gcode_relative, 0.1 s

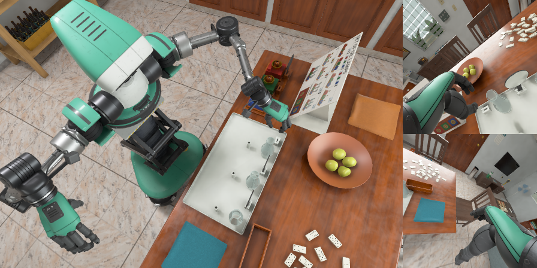R 397 -417 435, -1 -1 -100, 94 -34 0, 96, tips 15 -12 123, 21 106 124, 4 106 125, -13 107 122, -28 104 102. L 621 257 202, 11 2 -99, -98 -17 -11, 27, tips 15 -26 124, 23 -68 125, 7 -68 125, -10 -40 66, -22 -39 60. Base. Camera 755 -260 1092, -36 31 -88, 78 62 -10

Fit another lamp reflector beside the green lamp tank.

T2 G91 G1 X8.7 Y-23.4 Z0.7
